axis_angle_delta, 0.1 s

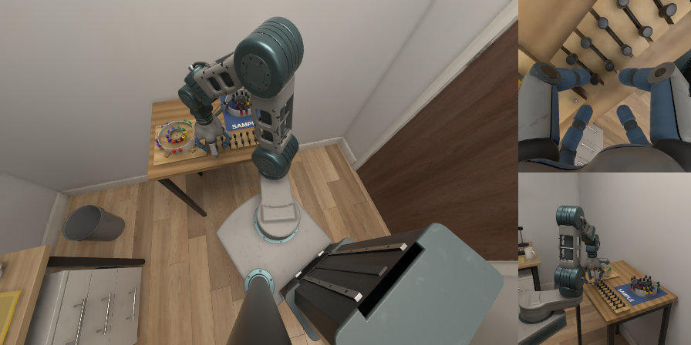R 454 16 46, 0 0 -100, -92 39 0, 59, tips 0 -39 158, 39 0 158, 0 39 158, -39 0 158. Base. Camera -8 125 651, 37 -27 -89, -59 -81 0

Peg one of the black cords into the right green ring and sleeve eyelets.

position: 0.2 -0.1 0.0; rotation: 0.23 0.96 0.15 0.1; gripper: 5.9; thumb: 0.0 -0.1 0.0; index: 0.0 0.0 0.0; middle: 0.0 0.0 0.0; ring: 0.0 0.0 0.0
base: 0.0 0.0 0.0
